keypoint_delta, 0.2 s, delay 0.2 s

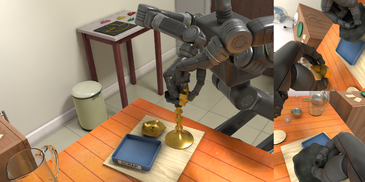R 97 532 797, 10 87 -49, -98 0 -20, 5, tips 15 33 124, 15 62 125, 7 45 62, -10 43 56, -22 42 51. L 101 448 667, -30 88 -36, 76 0 -65, 26, tips 15 -27 124, 24 -68 125, 7 -68 125, -10 -43 56, -22 -42 51. Base. Camera 758, -5 53 85, 99 10 0

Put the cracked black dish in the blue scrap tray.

R457479492494500498504500501t503517494i503483494m500500500r500500500l501499500 L501499500488501510510501491t500486497i499508498m499505498r500501500l501501500 B500500500
